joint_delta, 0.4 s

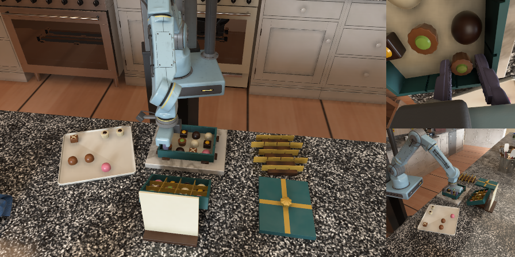R joints 12 41 7 97 -20 49 -89, 595 -72 40, 0 0 -100, 96 -27 0, 31. Torso joints 577. Base. Camera 1369 -103 761, -75 11 -65, 14 99 0

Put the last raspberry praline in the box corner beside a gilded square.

R501488502500498513495510 B500500500
